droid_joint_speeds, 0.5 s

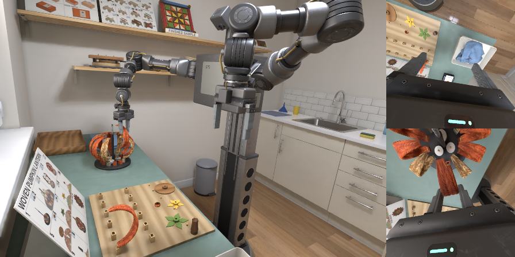R joints 99 46 -125 107 -63 -1 36, 475 -357 233, -2 -1 -100, -92 -39 3, 36. L joints 138 57 -133 117 -79 21 142, 432 429 444, 0 0 -100, 0 100 0, 110. Torso joints 877. Base. Camera 879 856 598, -57 -78 -25, -81 58 7

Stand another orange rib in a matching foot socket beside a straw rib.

[-0.24, -0.01, 0.09, -0.13, 0.05, -0.13, -0.10, 0.76, -0.01, 0.00, 0.00, 0.01, 0.01, -0.01, 0.01, 0.00, 0.005, 0.000, 0.000, 0.000]
